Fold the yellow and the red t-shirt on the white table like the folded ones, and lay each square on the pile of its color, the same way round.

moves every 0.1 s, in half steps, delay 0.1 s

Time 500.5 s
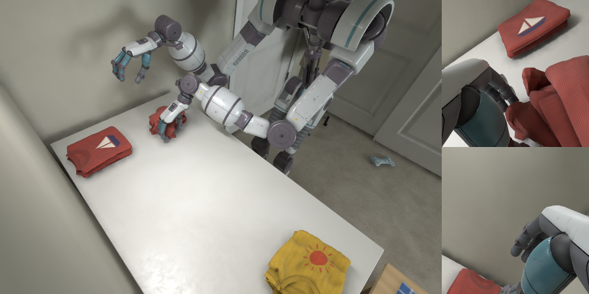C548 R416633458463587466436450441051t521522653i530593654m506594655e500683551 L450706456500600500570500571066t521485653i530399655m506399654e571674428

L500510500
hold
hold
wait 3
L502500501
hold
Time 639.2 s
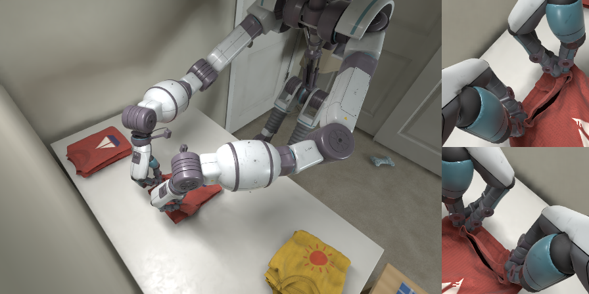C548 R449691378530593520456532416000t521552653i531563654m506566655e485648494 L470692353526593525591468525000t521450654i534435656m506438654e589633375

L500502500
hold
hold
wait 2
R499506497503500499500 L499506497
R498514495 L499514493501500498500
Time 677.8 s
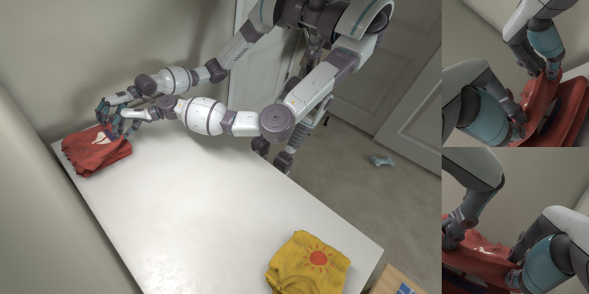C548 R378690454453577457441436451002t521545653i532568655m506567655e500682567 L400690432449578464584554498000t521455654i532437655m506434655e555642408

R508512506501498498500 L508512506
R505506504 L503506504501500498500
L502502501
hold
hold
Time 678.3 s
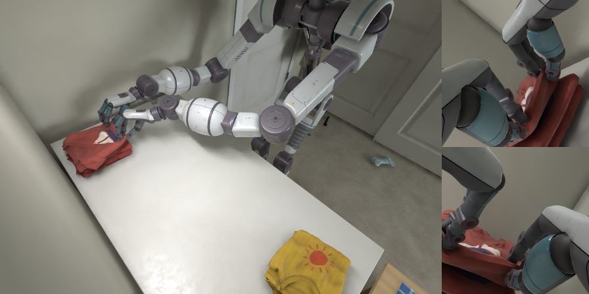C548 R379692455454577457441437450002t521545653i532568655m506567655e501683570 L402693433450579465585553499000t521455654i532437655m506434655e556644408

hold
L500500500
R500500500
R502504501 L502504501
R502508501503500499500 L502508501
R504510502 L504510502503500499500
R504510502501500498500 L504510502
R504512502 L504512502
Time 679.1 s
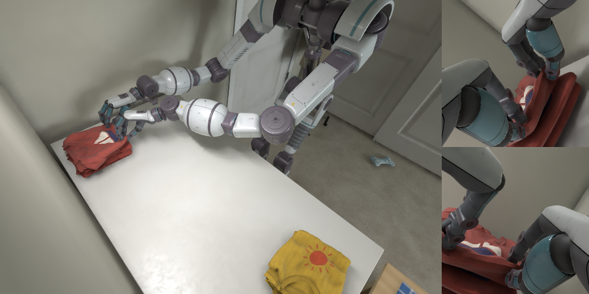C548 R380693455454578458440438449002t521545653i532568655m506567655e501683570 L402694433450580465585553499000t521455654i532437655m506434655e556645409

R504508502501500498500 L504510502
R502504501
hold
L500500500501500498500
hold
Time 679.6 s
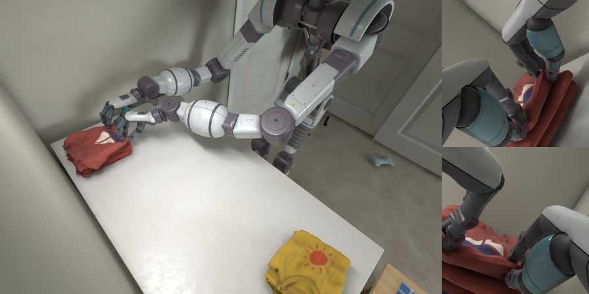C548 R381695456455579458440439449002t521545653i532568655m506567655e502683570 L403696434450580466585553500000t521455654i532437655m506434655e557646409

hold
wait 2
Lt503470488
Rt502518493i498490495m500498497 Lt502480492i497509496m500504497
Rt501498498i498508499m500511499 Lt501501497i498490500m499488499
Rt500483500i498516500m500520500 Lt501516499i499478501m499477501
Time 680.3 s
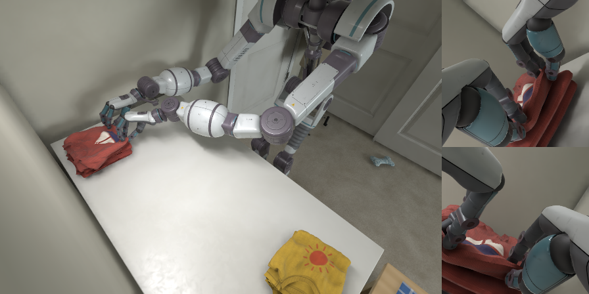C548 R381695456455579458440439449003t521545653i531569655m505569654e502683570 L403696434451580466585552500000t521455654i531436655m506433655e557646409

Rt500479501i499521500m501516500 Lt500522500i499475499m500482499
Rt500482501i500517500m500514501 Li500480499m500486500
Rt500492500i500508500m500506500 Lt500507500i500491499m500494499
Ri500501500 Li500498500m500497500
hold
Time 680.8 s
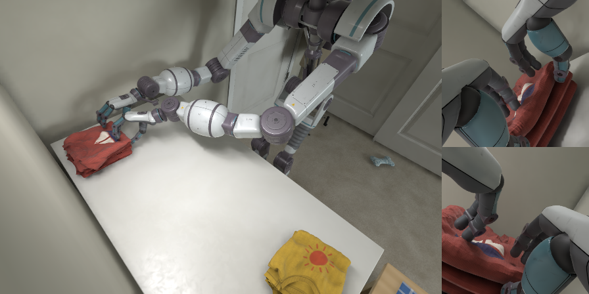C548 R381695456455579458440439449044t521526653i530591654m506590654e502683570 L403696434451580466585552500045t521475653i530409654m506410654e557646409

hold
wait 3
R503502504t500498501 L503500504
R505500507 L507500508
R512498512 L513498511e506500492
R519496516 L517494515e508498488
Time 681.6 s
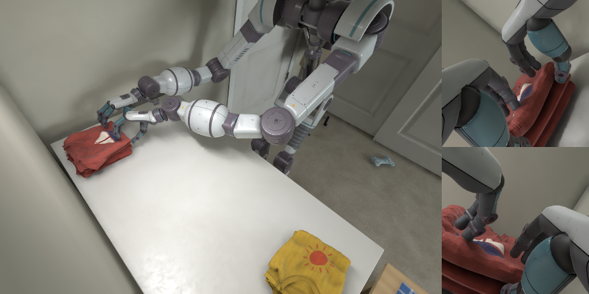C548 R381695457455579458440439449046t521524654i530590654m506590654e502683571 L404696435451580466585552500044t521475653i530410655m506409654e557646409

R522490518t500501499 L522488518e510498489
R522482520503500499500 L524484519501500498500e511498487
R519478516 L519478516
R515480510502500496500t500501500 L516480512502500496500
R513474506502500496500 L513476506504500497500
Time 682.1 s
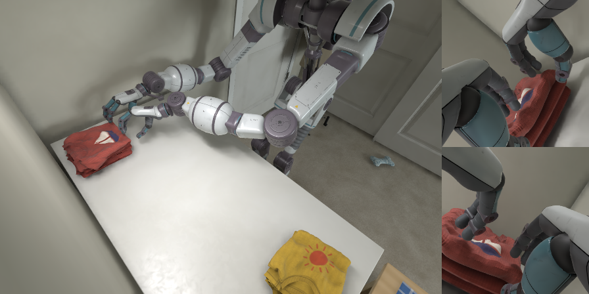C548 R387691462455580459439440448045t521525653i530590654m506590654e506684576 L410692440452581466586551500044t521475653i530410655m506409654e560646406

R512472504504500497500 L513474502504500497500
R513472502504500497500 L513472502502500496500
R512468499502500496500 L511468501502500496500e498476481
R510468498502500496500 L510466498504500497500
R508468497504500497500 L509470495504500497500
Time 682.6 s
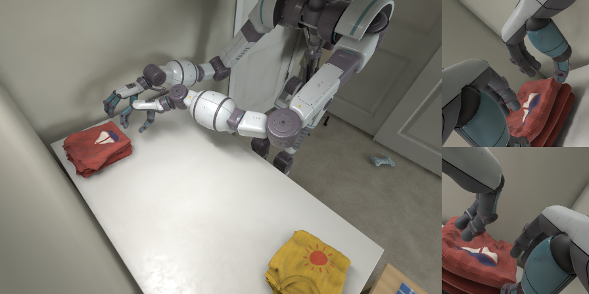C548 R390683462458582461437443447044t521526653i530590654m506590654e505684577 L413684440454583468587549501044t521475653i530410655m506409654e561642401

R504474495 L506478496502500496500
R502482496 L502482496
R501494498 L501490498
L500498500
hold
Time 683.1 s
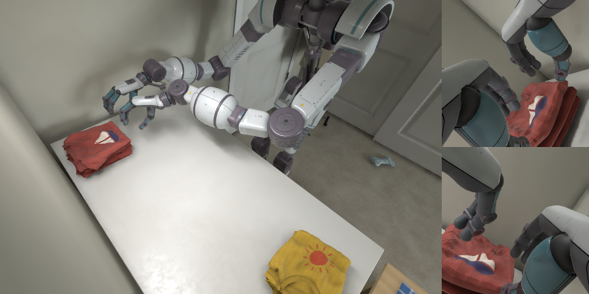C548 R391679462458583462437444446044t521526653i530590654m506590654e504683577 L414679439455584469588548502044t521475653i530410655m506409654e561639398

hold
R496500498501500498500t500501500i500499500m500499500 L498500495502500501500t500499500i500501500m500501500
R489500495502502496500t500504500i500496500m500496500 L497500487504500500500t500495500i500505500m500504500
R478498489504504495500t500507500i500492500m500492500 L494500472507502499500t500492500i500508500m500508500
R468498484506506492500t500504500i500496500m500496500 L489500459511504501500t500490500i500510500m500510500
R456496481509510491500t500503500i500495500m500496500 L487502449515504501500t500490500i500511500m500511500e513486478
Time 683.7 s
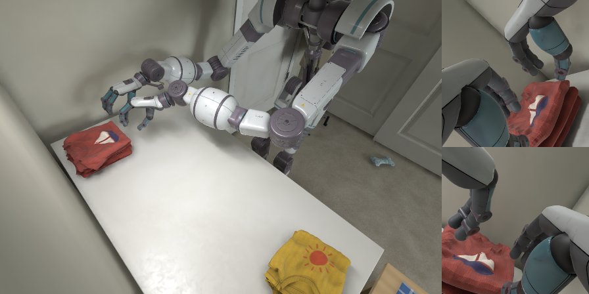C548 R389679461460584464435446446036t522529653i530586655m506586654e502682574 L413679437455585472588548503036t522470653i530414655m506414654e562638397

R451498478510510489500t500503500i500496500m500496500 L486504442518504500500t500492500i500505500m500505500e511482477
R449498477510510489500 L483500440518504500500t500498500i500504500m500504500e511480478
R448498479510510489500t499500500i501500500m500501500 L483500440517504502500t500498500e509482482
R447500481510510489500t500504499i500497499m500499500 L483502440517504502500t500498499i500504499
R446498482510512489500t500501500i499500500m500499500 L482504442516504499500t500501500i500501500
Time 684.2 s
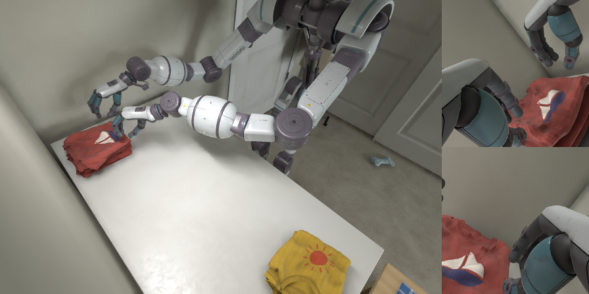C548 R376679455466591475426458448027t522533653i530580655m506581654e491676559 L409680422454588487588547507016t522461653i530424655m506424654e565634392

R446498482510512489500i499500500m500501500 L480504441513504497500t500501500
R444498483508510488500t500504500i500497500m500499500 L480508441504502495500t500496499i500503499m500502499
R443502485506510487500t500500501i501500500m500500501 L481514444502498492500t500500501i500499500m500501500
R443504485506510487500t500502500i500499500m500499500 L480518446502498492500t500501500i500500499
R443504485508510488500t500499500i500502500 L479522447502498492500t500498500i500501500m500501500
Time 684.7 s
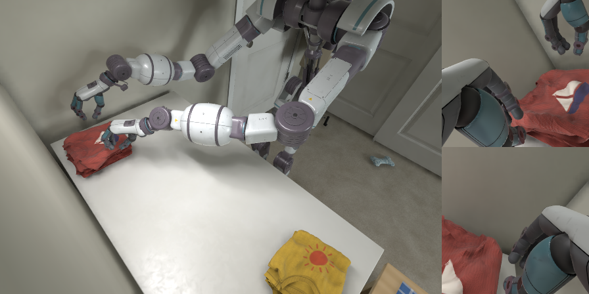C548 R362679451475596485417471453022t522537653i530578654m506580654e480666544 L404682407457590495590544510011t522458652i530427654m506426654e562626390

R445504484508510488500 L478528449500498491500t499500500i500499500m500499500e463460515
R453510486507510490500 L476530459499500493500t500500501i500498501
R460516487506508492500 L474532467500500496500
R469522487504506493500 L475534479
R476526490 L478530487
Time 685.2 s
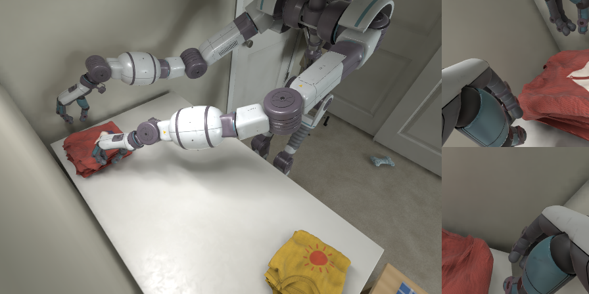C548 R349682447485599493410484459024t521536653i530580654m506580654e471651529 L398689395462593496592538511014t521459653i530425655m506425654e552617396

R485524495501502498500 L486526493
R491516496 L490516497
L495506497
hold
hold
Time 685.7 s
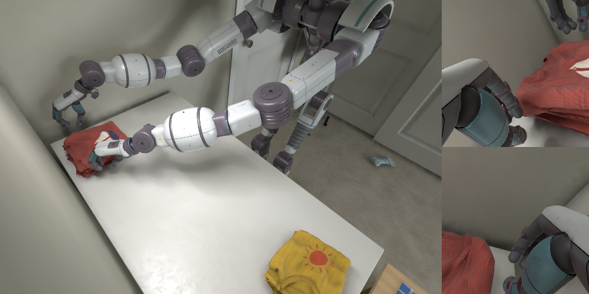C548 R345687446488599494409486460024t521536653i530580654m506580654e469646524 L394694392462593496592538511014t522459654i530424655m506425654e546618403

hold
R500504500 L498500499
R500508500 L497504501
R500516500 L495506502
R500520500 L491508500
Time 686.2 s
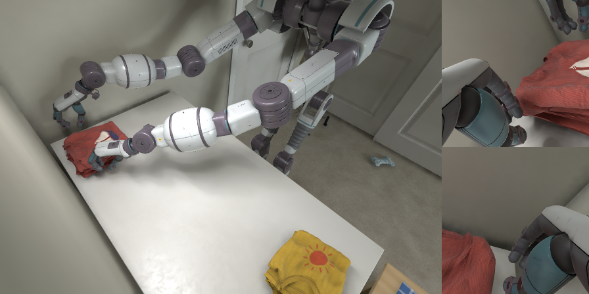C548 R345688446487599494409486460024t521536653i530580654m506580654e469647524 L394695392462593496592538511014t522459654i530424655m506425654e546618403

R500524500 L487508503
R500524500 L487510505
R500524500 L488510505e489516528
R500522500 L489506508e490518524
R500516500 L489502508e491514522
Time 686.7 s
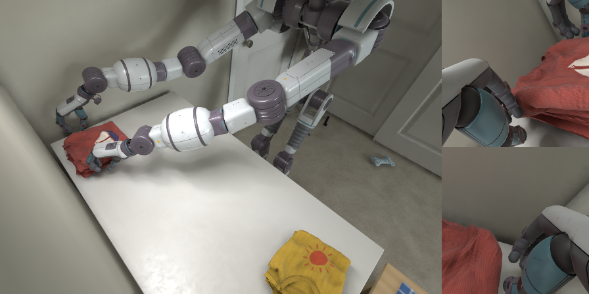C548 R345694445488599494409486460024t521536653i530580654m506580654e470647523 L391697393462593496592538511014t522459654i530424655m506425654e542620409

R500512500 L489500508e490510520
R500508500 L488498510e489508522
L488500510e489508523
R504502497 L489502508e489508523
R508502493 L488502510e486506524
